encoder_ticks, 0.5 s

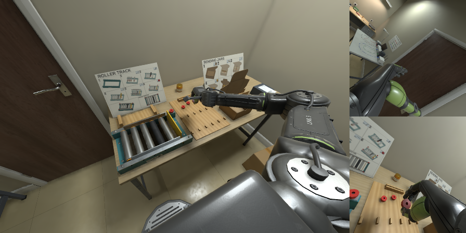R joints 73 70 -91 106 18 -55 87, 563 -398 157, 35 -12 -93, 87 -33 37, 22, tips 15 28 124, 24 64 126, 6 66 125, -10 43 56, -22 42 51. L joints -7 104 59 143 48 -97 164, 381 343 622, 99 -15 3, -14 -99 -2, 96, tips 15 12 123, 21 -106 124, 4 -106 125, -13 -107 122, -28 -104 102. Torso joints 457. Base. Head -26 47. Camera 94 -35 626, 61 -30 -73, -43 -90 0
2876,2847,1017,3256,2250,1426,3036,22,15,28,124,24,64,126,6,66,125,-10,43,56,-22,42,51,1973,3229,2719,3678,2590,944,3917,96,15,12,123,21,-106,124,4,-106,125,-13,-107,122,-28,-104,102,457,0,0,2048,1755,2582

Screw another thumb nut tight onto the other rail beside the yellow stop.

2874,2844,1016,3247,2252,1432,3034,7,17,43,120,22,56,123,6,59,122,-10,44,56,-21,41,51,1966,3239,2717,3674,2587,946,3924,96,15,12,123,21,-106,124,4,-106,125,-13,-107,122,-28,-104,102,457,-97,94,2054,1756,2582
